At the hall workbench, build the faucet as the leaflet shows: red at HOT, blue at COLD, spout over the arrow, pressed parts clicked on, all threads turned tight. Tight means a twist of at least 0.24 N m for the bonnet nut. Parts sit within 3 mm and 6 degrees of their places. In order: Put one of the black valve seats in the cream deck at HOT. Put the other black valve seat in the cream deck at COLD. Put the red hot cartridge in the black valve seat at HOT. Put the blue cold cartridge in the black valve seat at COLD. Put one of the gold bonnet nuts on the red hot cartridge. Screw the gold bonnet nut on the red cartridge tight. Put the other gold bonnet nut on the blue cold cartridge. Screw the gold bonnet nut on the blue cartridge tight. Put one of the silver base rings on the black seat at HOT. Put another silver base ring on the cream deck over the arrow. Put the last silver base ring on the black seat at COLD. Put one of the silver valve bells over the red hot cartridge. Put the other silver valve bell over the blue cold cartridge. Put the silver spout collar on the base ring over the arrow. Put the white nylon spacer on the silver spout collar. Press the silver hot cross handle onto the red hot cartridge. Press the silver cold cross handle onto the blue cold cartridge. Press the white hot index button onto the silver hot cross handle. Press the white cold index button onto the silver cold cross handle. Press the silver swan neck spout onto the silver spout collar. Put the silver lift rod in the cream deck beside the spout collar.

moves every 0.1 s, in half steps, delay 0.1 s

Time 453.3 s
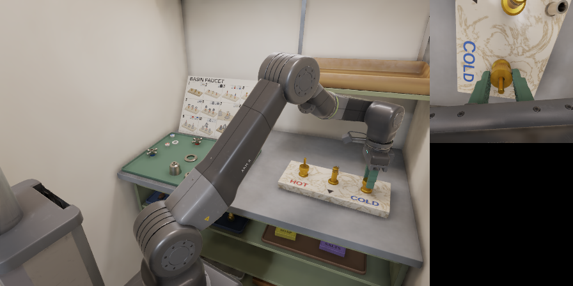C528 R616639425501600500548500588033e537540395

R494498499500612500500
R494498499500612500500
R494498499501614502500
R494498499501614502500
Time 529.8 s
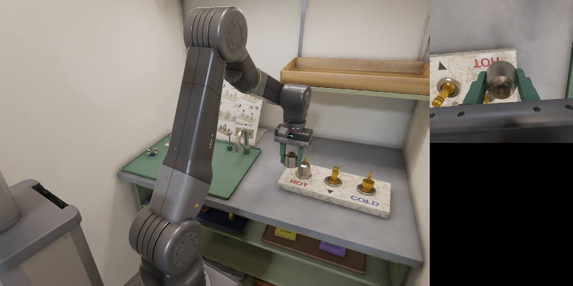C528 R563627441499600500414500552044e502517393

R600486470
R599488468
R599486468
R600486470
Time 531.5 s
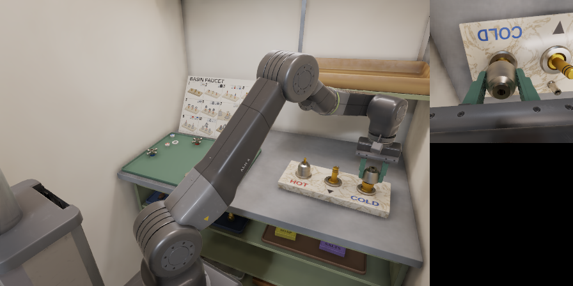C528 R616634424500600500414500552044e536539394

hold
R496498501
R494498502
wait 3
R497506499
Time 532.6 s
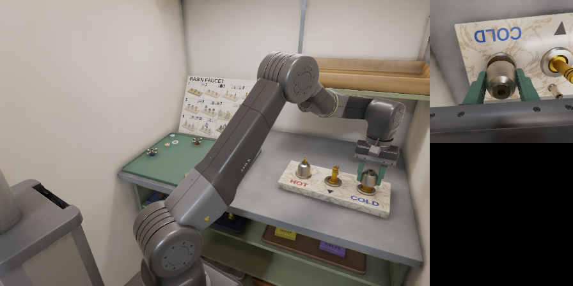C528 R616637425500600500414500552044e536540395

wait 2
R497502499
R497496499
R498496501
R498498501
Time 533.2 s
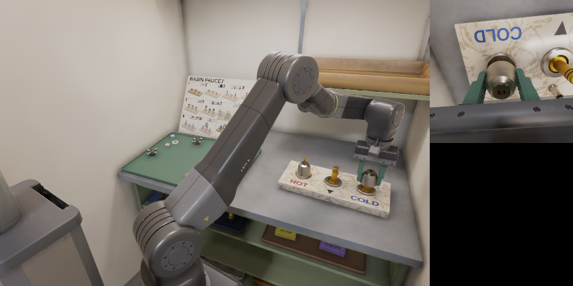C528 R616637425500600500414500552044e537540395

R496498501
hold
R496498498
R498498497
R499498498
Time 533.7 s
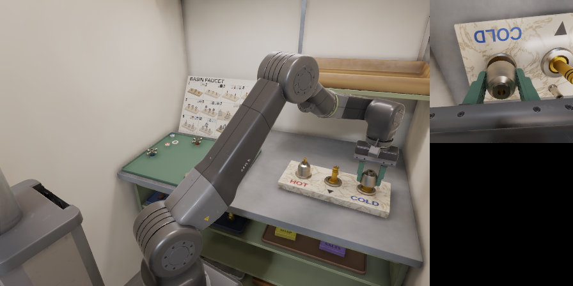C528 R616637425500600500414500552044e536540395

R501496502
R499498503
R495498503
R494498502
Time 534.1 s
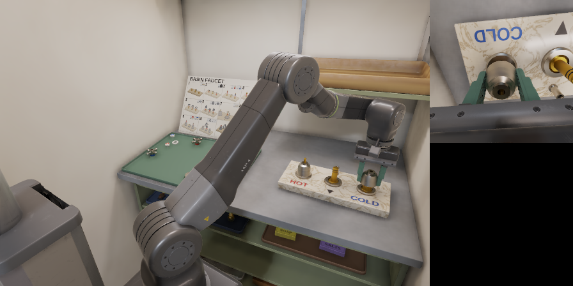C528 R616637425500600500414500552044e537540395

R494498499
R498498497
R499498496
R502496499
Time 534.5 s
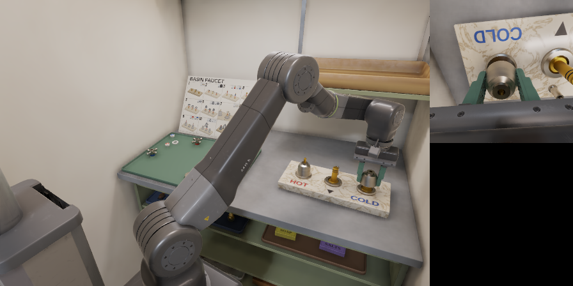C528 R616638424500600500414500552044e537540395

R501496504
R496498505
R493498505
R494502502
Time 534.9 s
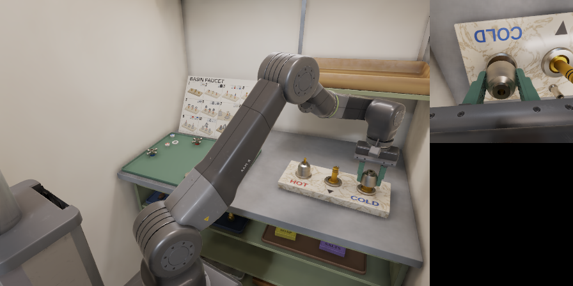C528 R616637425500600500414500552044e537540395

R497504499
hold
hold
hold
R497506499
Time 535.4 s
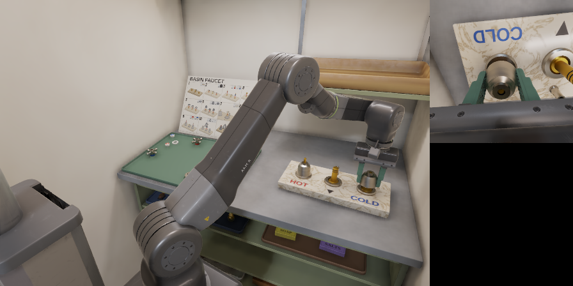C528 R616638425500600500414500552044e537540395

R497516499
R497520499
R497518499
R497510499
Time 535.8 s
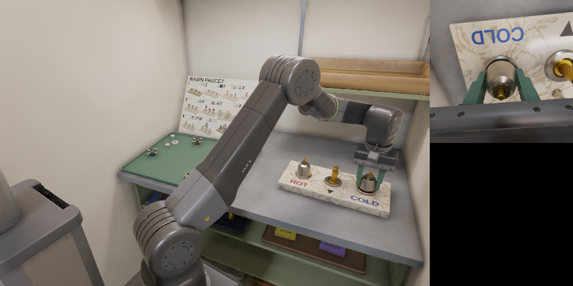C528 R616642425500600500414500552044e538542396

hold
R497498499
hold
R497498499500500500511
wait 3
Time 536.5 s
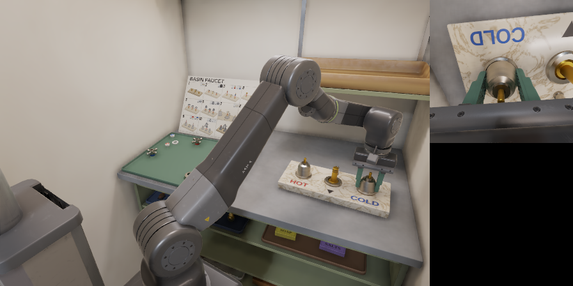C528 R616643425500600500414500552052e538542396

hold
hold
R497476499
R497450499
R497420499
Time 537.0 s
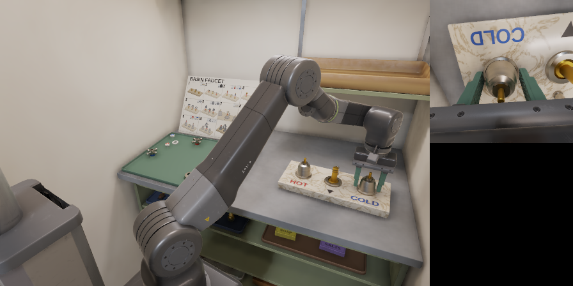C528 R616640425500600500414500552055e537540395

R491406501500500500503
R464424508
R434456517
R409484524
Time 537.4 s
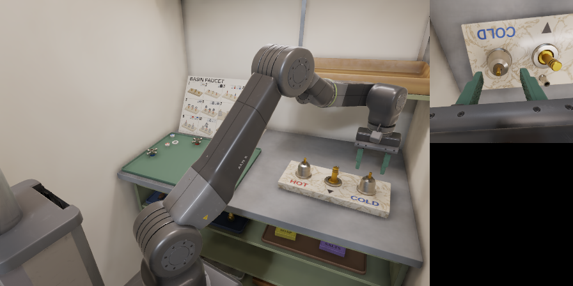C528 R611624426500600500414500552058e528532393

R398500524
R393508525
R393508525
R392506526500500500500
